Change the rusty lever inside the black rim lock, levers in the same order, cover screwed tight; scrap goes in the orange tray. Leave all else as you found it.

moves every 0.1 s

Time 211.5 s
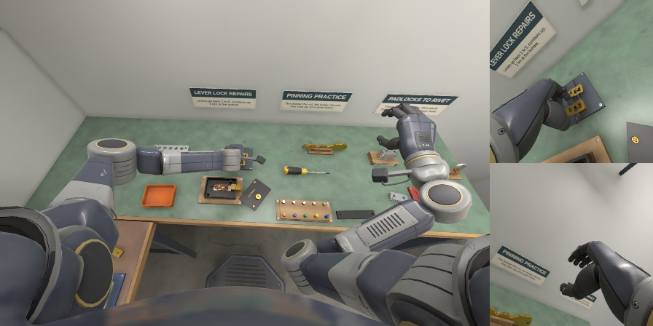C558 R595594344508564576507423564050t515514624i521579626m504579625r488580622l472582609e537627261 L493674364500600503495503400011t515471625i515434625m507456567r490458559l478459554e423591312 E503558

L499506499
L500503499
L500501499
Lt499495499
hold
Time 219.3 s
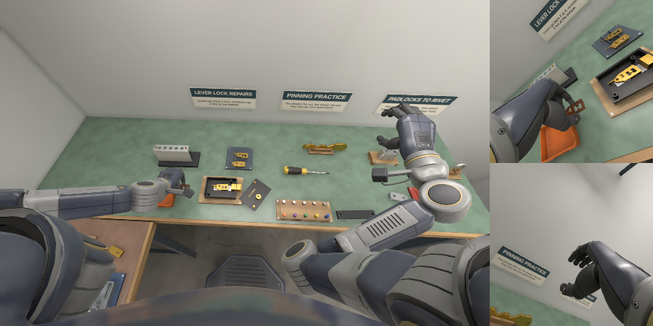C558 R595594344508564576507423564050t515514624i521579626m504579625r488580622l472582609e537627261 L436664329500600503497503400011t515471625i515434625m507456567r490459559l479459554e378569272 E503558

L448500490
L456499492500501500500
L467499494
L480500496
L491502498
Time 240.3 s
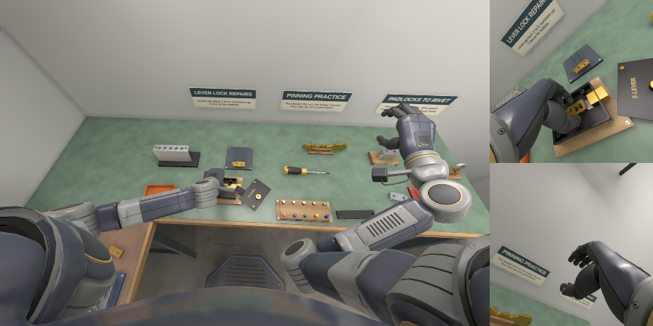C558 R595594344508564576507423564050t515514624i521579626m504579625r488580622l472582609e536626262 L475674336500600503497503400018t515476624i515430626m506457574r490459564l478459557e402607279 E503558

L500499499
L500495499r500501501
L500490499l501501501
L500485499
L500483499
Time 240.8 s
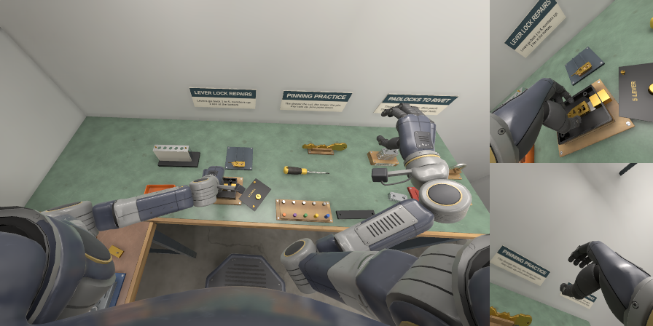C558 R595594344508564576507423564050t515514624i521579626m504579625r488580622l472582609e536626262 L475670336500600504498504400018t515476624i515430626m506457574r490460566l479460559e402606280 E503558

L500488498500501500500l500501501e497494505
L501495498500502500500
hold
hold
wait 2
L501499501
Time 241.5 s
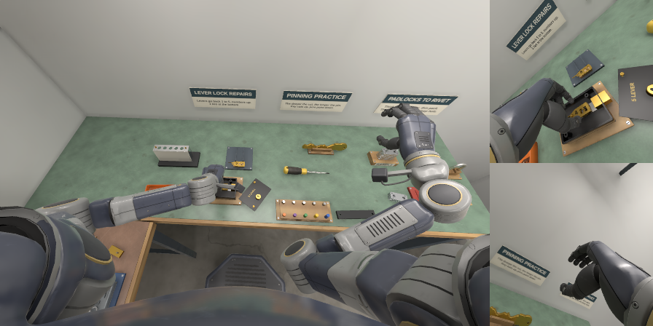C558 R595594344508564576507423564050t515514624i521579626m504579625r488580622l472582609e536626262 L476667336500600503496503400018t515476624i515430626m506457574r490460566l478461560e400605281 E503558

L504499506
L511500517
L518500528
L525499539e528501530
L529499545e533496537
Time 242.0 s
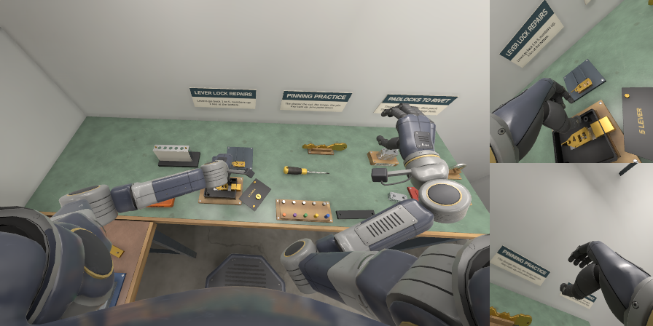C558 R595595344508564576507423564050t515514624i521579626m504579625r488580622l472582609e536626262 L485668351500600503496503400018t515476624i515430626m506457574r490460566l478461560e409606290 E503558

L527499543500500500500
L521499535
L513499521
L506498509
L502498502
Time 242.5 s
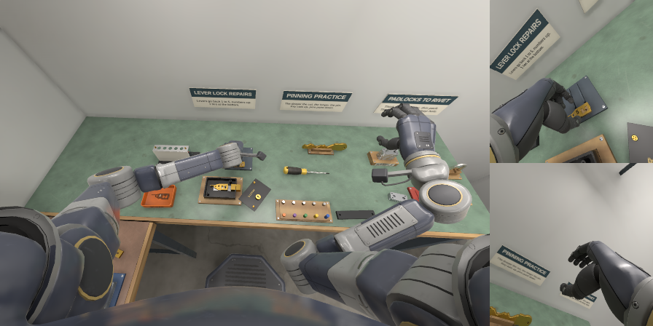C558 R595595344508564576507423564050t515514624i521579626m504579625r488580622l472582609e536626261 L493667364500600502496502400018t515476624i515430626m506457574r490460566l478461560e421604301 E503558

L500499500
hold
hold
L499505500
L499511500500501500500
L500515499
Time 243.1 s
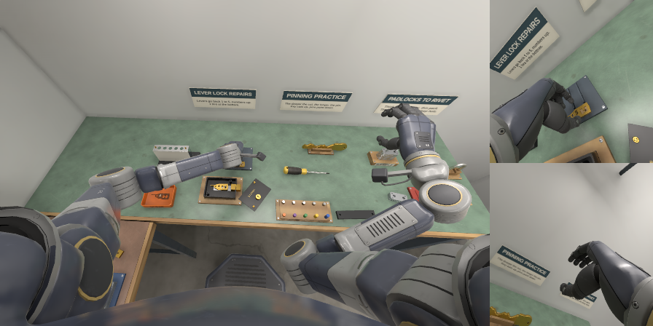C558 R595595344508564576507423564050t515514624i521579626m504579625r488580622l472582609e536626262 L493670365500600503495503400018t515476624i515430626m506457574r490460566l478461560e422605301 E503558

L500516500e504502500
L500514500e504501501
L500509500
L500505499
L500503499
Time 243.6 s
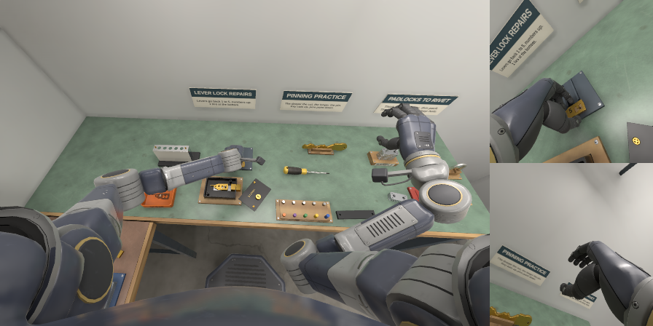C558 R595595344508564576507423564050t515514624i521579626m504579625r488580622l472582609e536626262 L493676365500600503495503400018t515476624i515430626m506457574r490460566l478461560e423606301 E503558

hold
hold
Lt500496500i500505500
Lt500495500i500506500
Lt500495500i500506500
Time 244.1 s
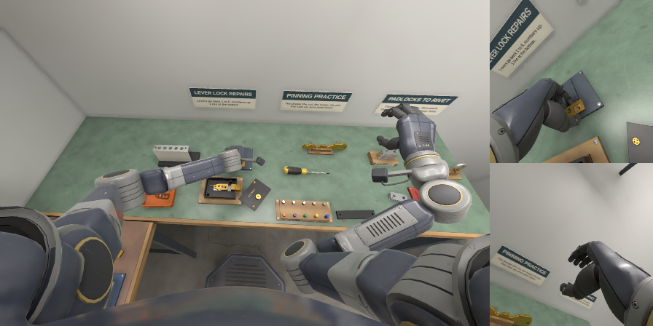C558 R595594344508564576507423564050t515514624i521579626m504579625r488580622l472582609e536626262 L493677365500600503495503400013t515473625i515434626m506457574r490460566l478461560e424606301 E503558

Lt500495500i500507500
Lt500496499i500505499l501500499
Lt501494498i501507497m500500497r500500497l501500497
hold
Li501505498m500500497r500500497l501500497
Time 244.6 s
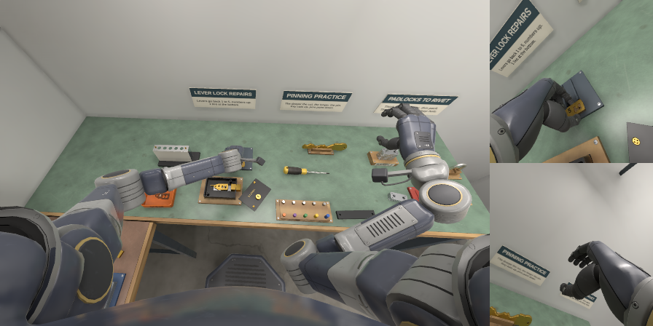C558 R595595344508564576507423564050t515514624i521579626m504579625r488580622l472582609e536626262 L493677365500600503495503400012t515473624i515436625m506457571r490460563l479461557e424606301 E503558

Lt500494499m500500497r500500497l500500497
hold
Lm500500497r500499498l500499498
hold
L499498499
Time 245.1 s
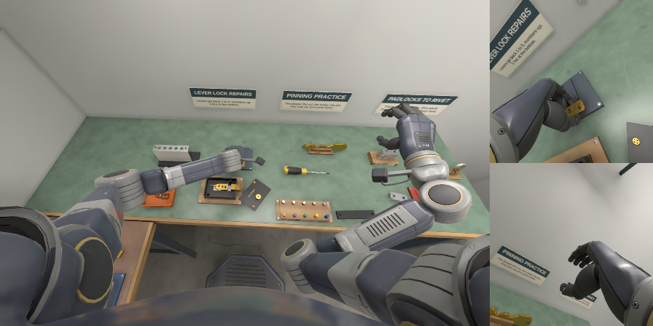C558 R595594344508564576507423564050t515514624i521579626m504579625r488580622l472582609e536626262 L493677365500600503495503400012t515473625i515435625m506457568r490460560l479460554e424606301 E503558

L499497499m500499498r500499499l500499499
L500495499
L500493499
L500489499
L499485499
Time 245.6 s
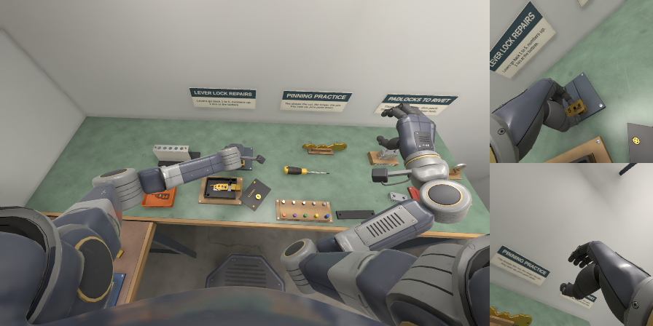C558 R595595344508564576507423564050t515514624i521579626m504579625r488580622l472582609e536626262 L493673365500600503495503400012t515473625i515435625m506456566r490459559l478459553e423605301 E503558

L499483499
L499485497
L496491492e493497499
L492496485e488500493
L484499473e481505482
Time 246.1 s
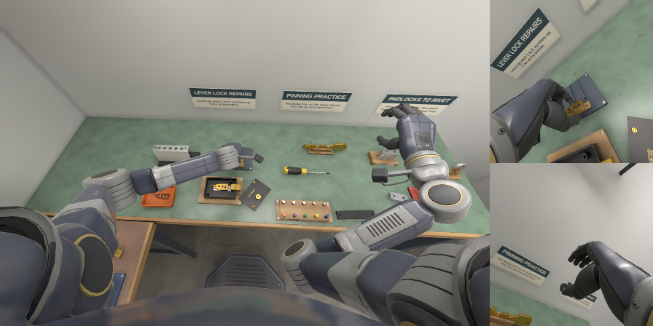C558 R595595344508564576507423564050t515514624i521579626m504579625r488580622l472582609e536626261 L490668360500600503495503400012t515472624i515435625m506456566r490459559l478459553e419604299 E503558

L478500462500499500500e474508472
L473500456e470506467
L473499454e470502467
L478500461e475499472
L484501471499499500500e482497480
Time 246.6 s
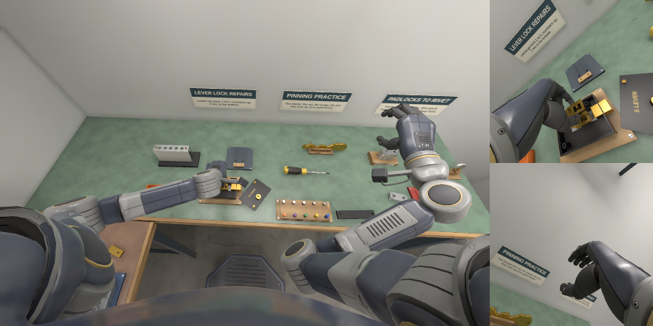C558 R595594344508564576507423564050t515514624i521579626m504579625r488580622l472582609e537627262 L478668339501600503496503400012t515473625i515435625m506456566r490459559l478459553e404607283 E503558

L490502483
L496503493
L499505497
L500507499
L500505499
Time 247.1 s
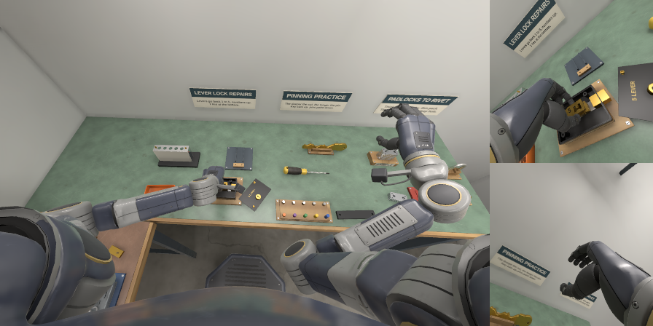C558 R595595344508564576507423564050t515514624i521579626m504579625r488580622l472582609e536626262 L476671336500600502497502400012t515473625i515435625m506456566r490459559l478459553e401607279 E503558

L500503499
hold
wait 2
L501500499
L501501498501499500500
L501501498
